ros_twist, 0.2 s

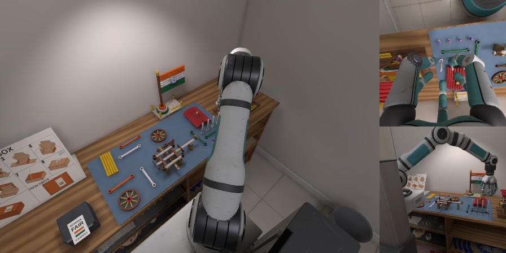R 449 -517 206, 0 0 -100, 87 50 0, 50, tips 0 -31 147, 30 -10 147, 20 27 147, -20 27 147, -29 -10 147. Base. Camera 2 133 888, 51 -43 -74, -65 -76 0

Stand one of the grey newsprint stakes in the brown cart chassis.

twist: {linear: {x: 0.069, y: -0.019, z: -0.038}, angular: {x: 0.02, y: 0.02, z: 0.00}}
gripper: {position: 0.041}
thumb: {thumb_x: 0.000, thumb_y: 0.016, thumb_z: 0.000}
index: {index_x: -0.016, index_y: 0.001, index_z: 0.000}
middle: {middle_x: -0.009, middle_y: -0.012, middle_z: 0.000}
ring: {ring_x: 0.009, ring_y: -0.012, ring_z: 0.000}
little: {little_x: 0.015, little_y: 0.006, little_z: 0.000}
cmd_vel: {linear: {x: 0.000, y: 0.000}, angular: {z: 0.00}}
